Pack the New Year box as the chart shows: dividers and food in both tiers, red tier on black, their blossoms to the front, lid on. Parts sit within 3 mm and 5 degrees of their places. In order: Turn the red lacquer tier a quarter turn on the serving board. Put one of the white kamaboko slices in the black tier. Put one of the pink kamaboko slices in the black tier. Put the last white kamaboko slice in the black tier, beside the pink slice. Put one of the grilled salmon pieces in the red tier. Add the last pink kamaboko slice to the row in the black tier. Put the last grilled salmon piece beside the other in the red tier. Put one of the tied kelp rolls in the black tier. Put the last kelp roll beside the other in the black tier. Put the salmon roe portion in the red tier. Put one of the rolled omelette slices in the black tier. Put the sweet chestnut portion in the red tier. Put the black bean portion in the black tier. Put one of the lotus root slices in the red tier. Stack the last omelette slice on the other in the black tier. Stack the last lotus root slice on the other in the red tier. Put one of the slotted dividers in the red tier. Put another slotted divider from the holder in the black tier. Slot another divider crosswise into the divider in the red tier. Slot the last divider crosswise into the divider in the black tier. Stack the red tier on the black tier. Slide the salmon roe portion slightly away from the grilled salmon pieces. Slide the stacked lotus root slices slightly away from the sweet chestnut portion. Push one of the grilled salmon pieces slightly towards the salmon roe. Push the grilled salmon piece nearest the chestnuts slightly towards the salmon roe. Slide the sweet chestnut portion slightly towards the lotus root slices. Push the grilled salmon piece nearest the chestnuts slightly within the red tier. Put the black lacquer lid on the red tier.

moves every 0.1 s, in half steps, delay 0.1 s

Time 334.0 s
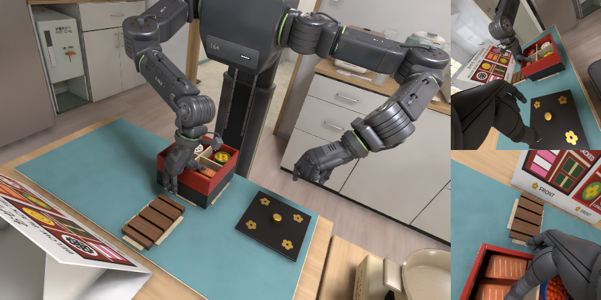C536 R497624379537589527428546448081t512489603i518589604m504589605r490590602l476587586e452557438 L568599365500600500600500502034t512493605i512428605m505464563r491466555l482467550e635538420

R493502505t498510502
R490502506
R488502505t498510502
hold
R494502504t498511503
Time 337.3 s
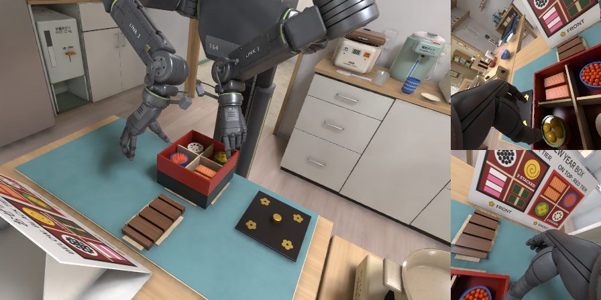C536 R463605384515598510421518442081t513490603i518589604m504589605r490590602l476587586e431524449 L519607396516599505479498598034t512493605i512428605m505464563r491466555l482467550e551511388

R388498522483500525500e449494543 L497510519503490499500e471502508
R429498516489500517500e465506529
R464500509
R487500504 L501500503
hold
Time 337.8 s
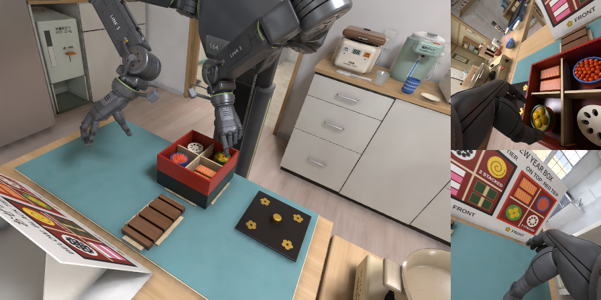C536 R444605387501600500419501441081t513490603i518589604m504589605r490590602l476587586e424524455 L518609399516598507472497596034t512493605i512428605m505464563r491466555l482467550e547511389

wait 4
R502498501 L502500501
hold
hold
R502498501 L502508501506502492500e488498505
L504516500511504483500e482504504
L503526499511504483500e476512503
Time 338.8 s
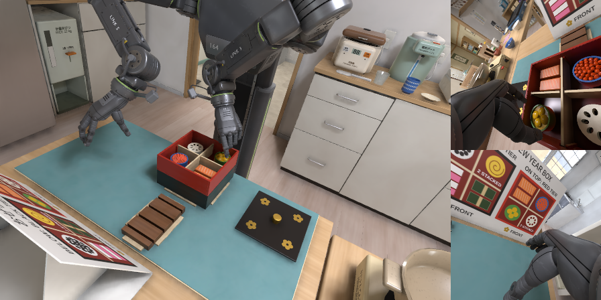C536 R444605387500600500419500441081t513490603i518589604m504589605r490590602l476587586e424524455 L518610399518598509473496596034t512493605i512428605m505464563r491466555l482467550e546511390

L502532501
L502534501
L504532502
L502524501
L502518501
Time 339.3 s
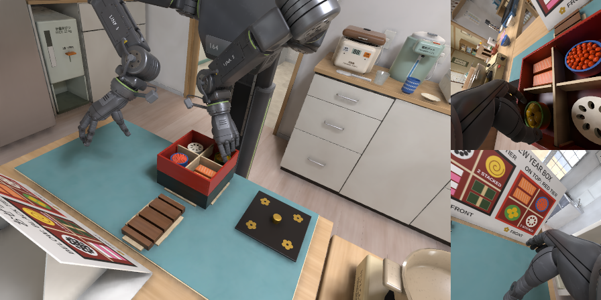C536 R444605387500600500419500441081t513490603i518589604m504589605r490590602l476587586e424524455 L519616399524596513474494596033t512493605i513429605m505464563r491466555l482467550e542515389

L502510501
hold
Li500498500
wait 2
Lt500496500i500505500
hold
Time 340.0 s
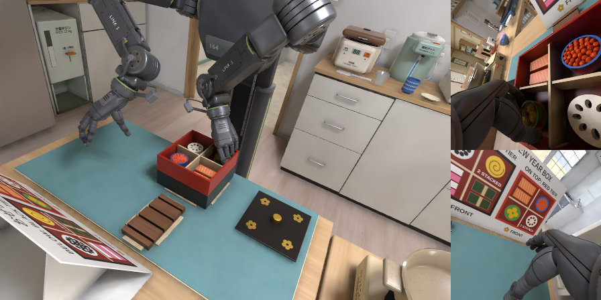C536 R444605387500600500419500441081t513490603i518589604m504589605r490590602l476587586e424524455 L519618399524596512474494596033t512492605i513430605m505464563r491466555l482467550e542517389

hold
Lt500501500
Lt500497500i500504500m500500499r500500499l500500499
Lm500500498r500500498l501499498
L501498503t500496500m500500497
L501496503t500496500r500500498l501499498
L497494501500496500500m500500498r500499498l500500499
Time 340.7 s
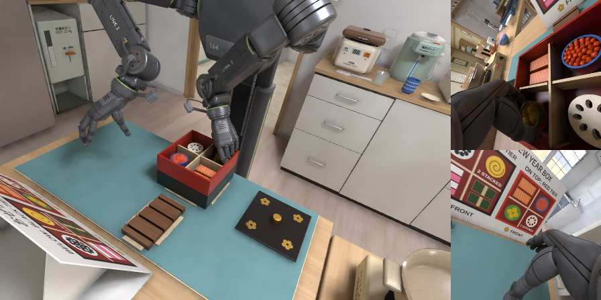C536 R444605387500600500419500441081t513490603i518589604m504589605r490590602l476587586e424524455 L519618399524596513474494596029t512490605i513433606m505464560r491466553l482466548e542517389

L493496501502490501500m500500498
L487496500502484501500
L485498499502480501500
L485500499500482500500
L491502500500488500500
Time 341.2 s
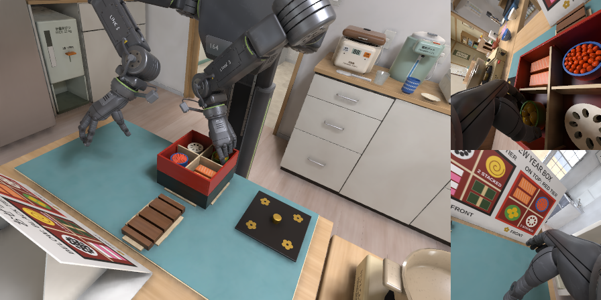C536 R444605387500600500419500441081t513490603i518589604m504589605r490590602l476587586e424524455 L516617399523596516464493593029t512490605i513433606m505464558r491465552l482467547e542517389

L497504501
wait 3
Lt500497500
Lt500499500i500501500
Lt500501500i500499500
Lt500502500i500498500
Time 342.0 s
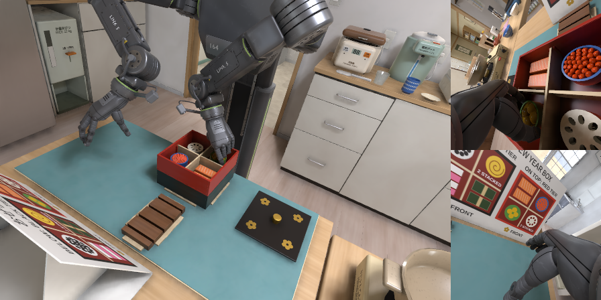C536 R444605387500600500419500441081t513490603i518589604m504589605r490590602l476587586e424524455 L516618399522596516462493592032t512492605i513431606m505464558r491465552l482467547e541518389

Lt500502500i500498500
Lt500503500i500497500
Lt500502500i500497500m500500501r500500501l500500501
L501496503t500500499m500500502r500500502
L501492503t500499500m500500503r500501502
L500482500i500499500m500500503r500500502l500500501
L500474500
L502464501r500500501e507470508
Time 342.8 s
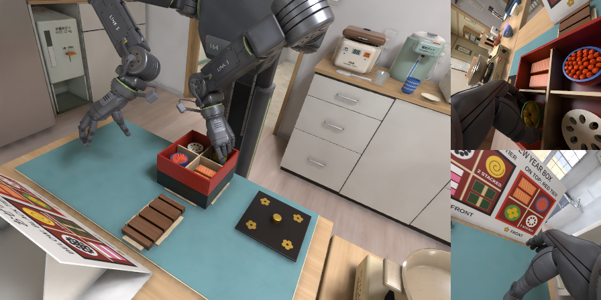C536 R444605387500600500419500441081t513490603i518589604m504589605r490590602l476587586e424524455 L516616399522596516462493592034t512493605i513429606m505464562r491466555l482467549e542517389

L501458503l501500501e502458514
L501460503e497454519
L504466500e498458517
L518474487499504502500e518464509
L540478469495508504500
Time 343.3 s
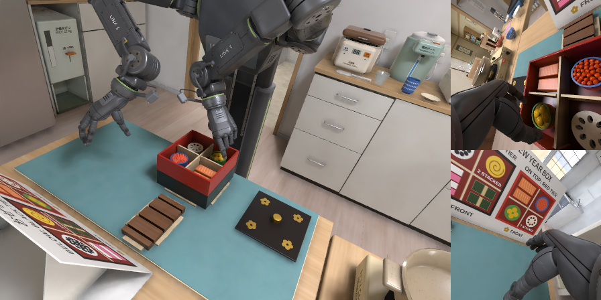C536 R444605387500600500419500441081t513490603i518589604m504589605r490590602l476587586e424524455 L516608398522596516462493592034t512493605i513428606m505464562r491466555l482467550e543508392

L576486440492518512500
L611500415489524517500e677518460
L633528397489532521500e755584452
L646558390488534523500e805642478
L649584387487534525500e799662529
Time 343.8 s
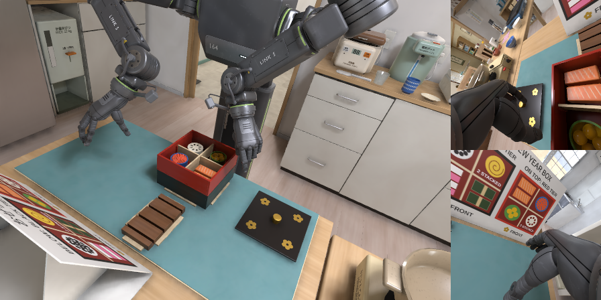C536 R444605387500600500419500441081t513490603i518589604m504589605r490590602l476587586e424524455 L536610381513599508480494598034t512493605i513428606m505464562r491466555l482467550e579515385

L646598393486530524500e762658575
Re501504498 L623586412486524518500e693622589
L595564436489518512500e626584575
Re501506498 L557536462e567546550
hold
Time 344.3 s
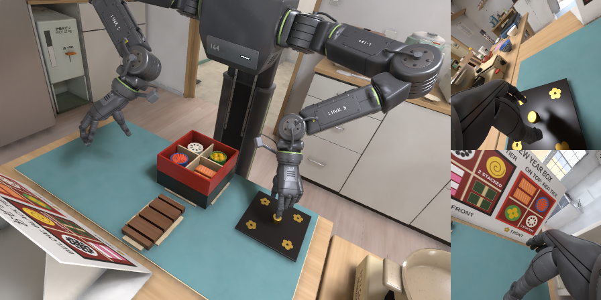C536 R444605387500600500419500441081t513490603i518589604m504589605r490590602l476587586e424524455 L558626364501600501497499600034t512493605i513428606m505464562r491466555l482467550e617538399

L512504495497502501500
hold
hold
hold
R513492500501488498500
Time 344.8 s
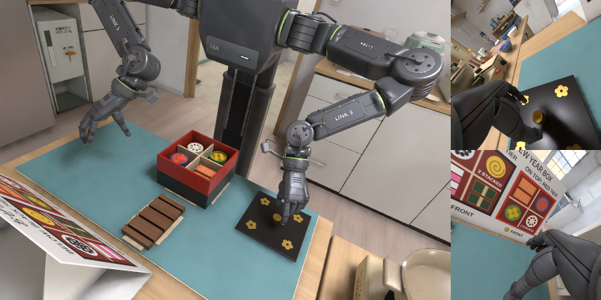C536 R444605387500600500419500441081t513490603i518589604m504589605r490590602l476587586e424524455 L559627363500600500498500600034t512493605i513428606m505464562r491466555l482467550e619539400

R531484496502474496500
R564470490506450492500e507476499
R592460486512428490500
R617462481517410488500
R627468479519402489500 L499500502
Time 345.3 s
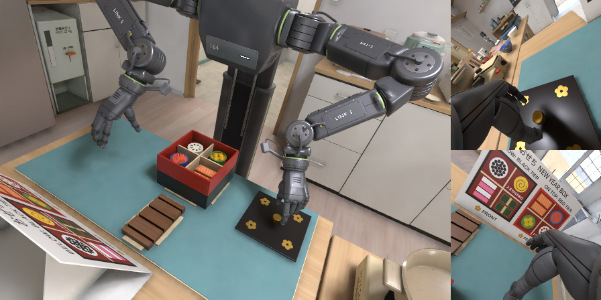C536 R457600385503600507445508417081t513490603i518589604m504589605r490590602l476587586e425520454 L559627363500600500498500600034t512493605i513428606m505464562r491466555l482467550e619539400

R633482478521398490500
R635490477522396493500e552514455
R638496476522396496500
R640500477521396499500
R641510479521396504500
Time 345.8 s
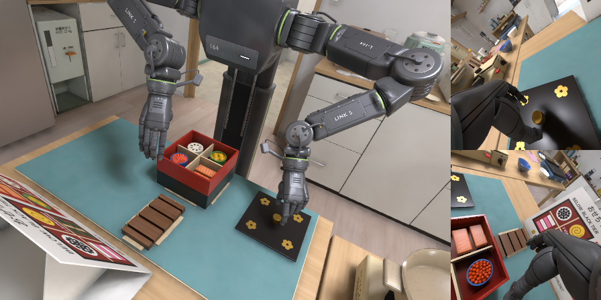C536 R484598380495597524513524404081t513490603i518589604m504589605r490590602l476587586e436523445 L559627363500600500498500600034t512493605i513428606m505464562r491466555l482467550e619539400

R641522479520396505500
R638540480518398509500e621600438
R632554482517402511500e636616453
R608564490513420509500e625620471
R579564495508442506500e607602485
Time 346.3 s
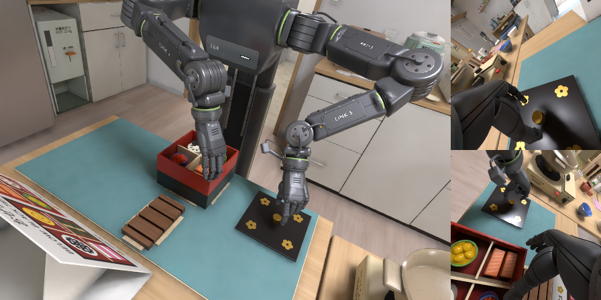C536 R511606375471592525569538438081t513490603i518589604m504589605r490590602l476587586e460542434 L559627363500600500498500600034t512493605i513428606m505464562r491466555l482467550e619539400

R544554502504468505500
R519542503501484503500
R504538505
R501540503
R501540503e514536507
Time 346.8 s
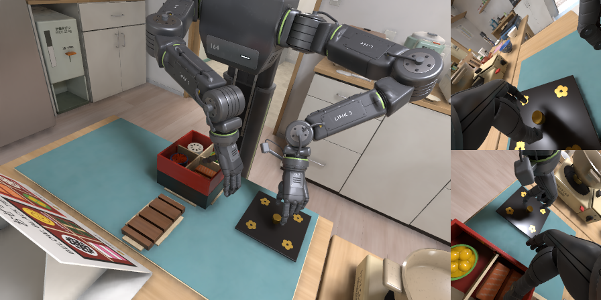C536 R516615375466591523576541450081t513490603i518589604m504589605r490590602l476587586e469552434 L559627363500600500498500600034t512493605i513428606m505464562r491466555l482467550e619539400

R498538504e512536506
R498524504
R498512504
hold
hold
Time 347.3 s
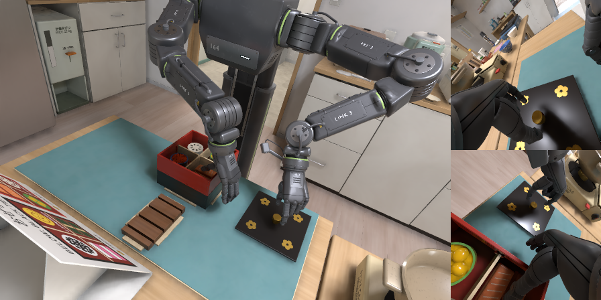C536 R516621375466591522576541450081t513490603i518589604m504589605r490590602l476587586e470557435 L559627363500600500498500600034t512493605i513428606m505464562r491466555l482467550e619539400

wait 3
R498498504
hold
hold
R498498504
hold
hold
R498506504
R498514504
R500518504
R500516504
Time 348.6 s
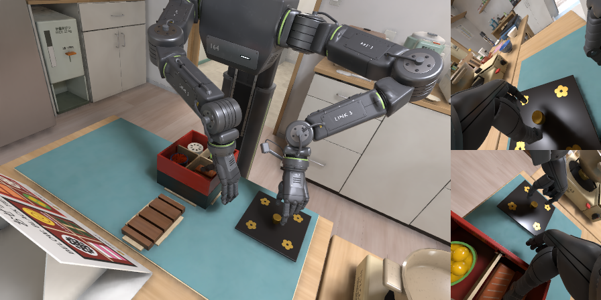C536 R516622375466591522576541450081t513490603i518589604m504589605r490590602l476587586e470558435 L559627363500600500498500600034t512493605i513428606m505464562r491466555l482467550e619539400

R502510505
R504504505
hold
R504500505
Rt501501501
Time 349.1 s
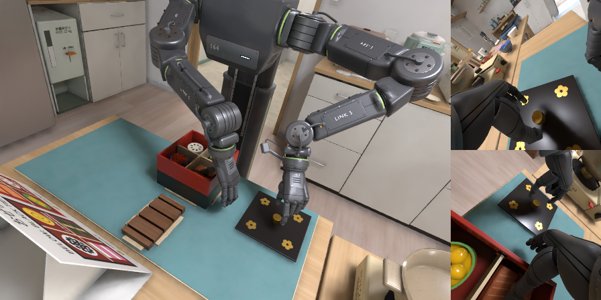C536 R516624375465591522576541450081t512488602i518589604m504589605r490590602l476587586e471558435 L559627363500600500498500600034t512493605i513428606m505464562r491466555l482467550e619539400

hold
Rt502502501
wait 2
R501496503t503503501
R501494503t503504501
R500490504
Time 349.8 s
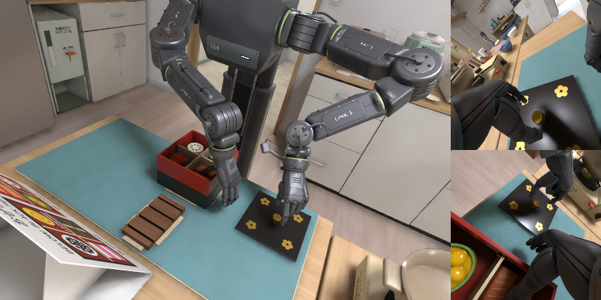C536 R517624375465591522576541450081t512488603i518589604m504589605r490590602l476587586e471558435 L559627363500600500498500600034t512493605i513428606m505464562r491466555l482467550e619539400

R497488501t502504501
R493486492t501504501
R489488481t499500500
R487494473
R485500472
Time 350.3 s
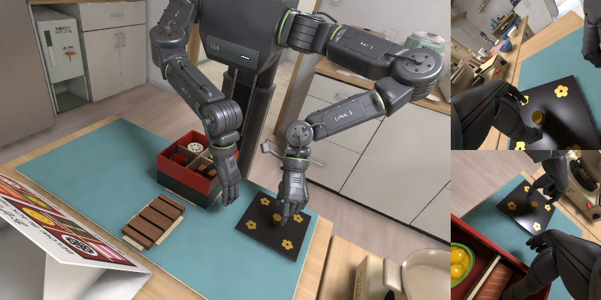C536 R516622373466591522576541450081t514492604i518589604m504589605r490590602l476587586e473557435 L559627363500600500498500600034t512493605i513428606m505464562r491466555l482467550e619539400

R489502481t499498500
R493504492
R496502498
hold
hold
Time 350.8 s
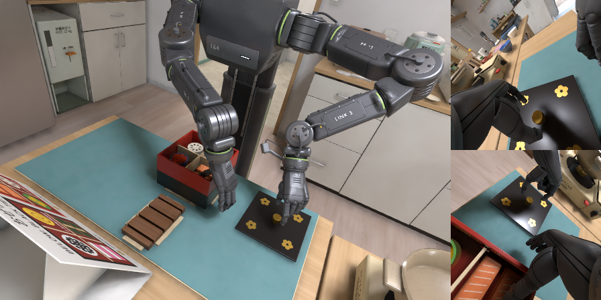C536 R514622370466591523576541450081t513490603i518589604m504589605r490590602l476587586e478557435 L559627363500600500498500600034t512493605i513428606m505464562r491466555l482467550e619539400

hold
R499486506
R500472509
R502448510
R503434513
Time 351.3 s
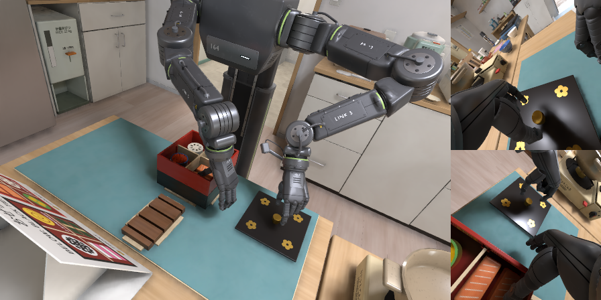C536 R514619370465591522576541450081t513490603i518589604m504589605r490590602l476587586e475556434 L559627363500600500498500600034t512493605i513428606m505464562r491466555l482467550e619539400

R500434513498502499500
R489444517499504497500
R458440535495510493500e399468509
R425428559493518487500e347462528
R389418587488526483500e301456556
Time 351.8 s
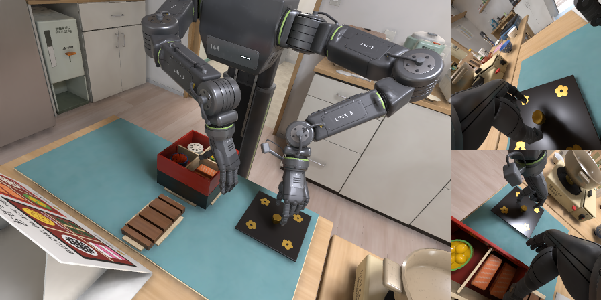C536 R510606374469593521575537445081t513490603i518589604m504589605r490590602l476587586e459549435 L559627363500600500498500600034t512493605i513428606m505464562r491466555l482467550e619539400

R365418606486532479500e288464590
R353434618484536478500e295478620
R348454622482536478500e313494647
R348478622481536479500e339514667 L501498503
R348494622480536481500e362524688
